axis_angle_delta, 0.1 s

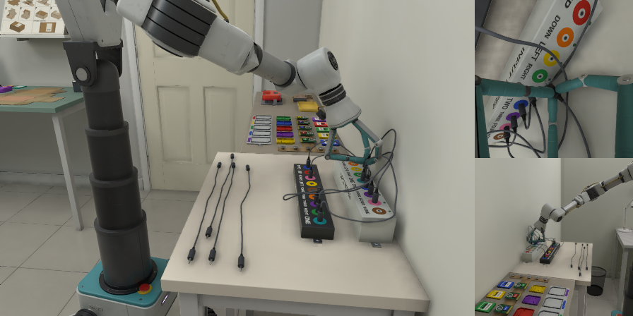R 740 23 78, 51 3 -86, 84 20 51, 5, tips 0 -6 164, 10 4 169, -9 3 169. Base. Camera 611 -817 426, -24 90 -38, 97 25 0

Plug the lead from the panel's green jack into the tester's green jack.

position: -0.3 0.0 0.2; rotation: 0.85 -0.02 -0.52 1.9; gripper: 0.0; thumb: 0.0 0.2 0.0; index: -1.1 -0.4 -0.7; middle: 1.1 -0.4 -0.7
base: 0.0 0.0 0.0
